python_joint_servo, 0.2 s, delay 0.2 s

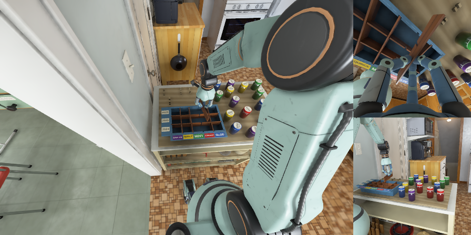R joints -5 19 108 -7 44 91, 453 21 142, 3 -7 -100, 16 -98 8, 0, tips 0 -9 146, 5 4 145, -5 4 145. Torso joints 278. Base. Head -4 58. Camera 41 205 684, 53 -4 -85, -7 -100 0
arm.servo_j([-0.087, 0.331, 1.892, -0.127, 0.766, 1.588])
arm.gripper.move(0.000)
arm.move_thumb(0.000, -0.009, 0.146)
arm.move_index(0.005, 0.004, 0.145)
arm.move_middle(-0.005, 0.004, 0.145)
torso.move(0.278)
base.move(0.000, 0.000, 0.000)
head.move(-0.071, 1.012)

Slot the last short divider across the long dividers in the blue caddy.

arm.servo_j([-0.114, 0.292, 2.038, -0.156, 0.692, 1.800])
arm.gripper.move(0.040)
arm.move_thumb(0.000, 0.021, 0.124)
arm.move_index(-0.028, -0.016, 0.113)
arm.move_middle(0.028, -0.016, 0.113)
head.move(-0.073, 1.010)
